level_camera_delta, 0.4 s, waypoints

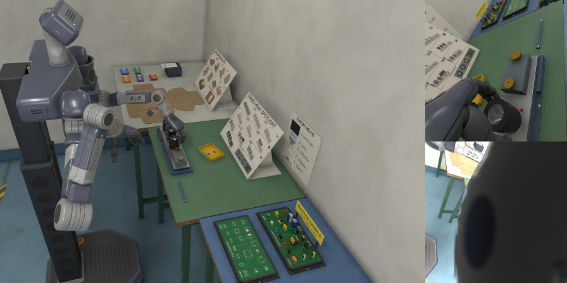R -267 738 966, 0 100 0, 42 -1 91, 96, tips 15 -12 123, 21 106 124, 4 106 125, -13 107 122, -28 104 102. L -135 1020 1455, -1 100 0, -86 -1 50, 65, tips 15 -6 124, 24 -87 125, 6 -87 125, -10 -40 64, -21 -39 58. Base. Camera 1106, 4 57 82, 100 -7 0

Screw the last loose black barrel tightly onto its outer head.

R500500500t500500500i500500500 L501499499500400499500t500500500i500500500m500500500r500500501l500500501 B500500500
